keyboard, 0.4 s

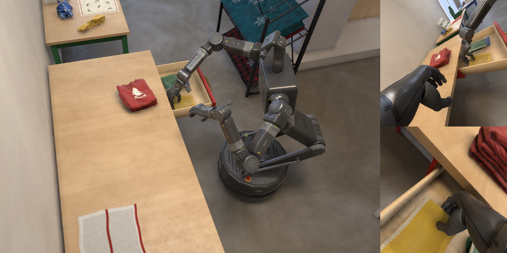R 2 1696 1537, 20 97 10, -88 23 -42, 30, tips 15 25 125, 21 69 126, 4 69 125, -12 70 122, -27 72 109. L 134 1451 1218, -18 97 16, 73 24 -63, 39, tips 15 -19 124, 21 -74 126, 4 -74 126, -13 -74 122, -28 -77 110. Base. Camera 2383, 5 78 62, 100 -6 0

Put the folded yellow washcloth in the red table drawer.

R> a10 r3 w2 k3 e1 j8 z8 thumb 0 -3 0 index 0 3 0 middle 0 3 0 ring 0 2 0 little 0 3 0
